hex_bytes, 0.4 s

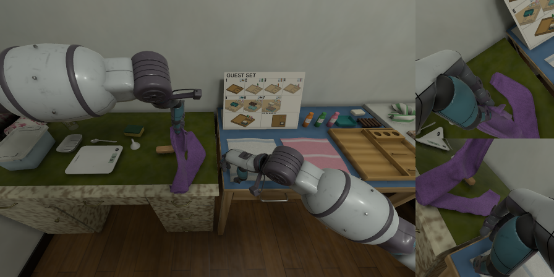R 95 572 360, -10 99 12, -61 -15 78, 40, tips 21 28 153, 30 88 154, 6 88 155. L -104 397 441, 0 100 -8, 3 -8 -100, 0, tips 18 -47 153, 30 -62 155, 5 -63 155. Base. Head 0 46. Camera 1394, 0 72 70, 100 0 0

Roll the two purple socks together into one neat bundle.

800800800800800800A9E8008008008008008008008008008056A78FB8498007D0FFF800800800800800800800800800800800800800800
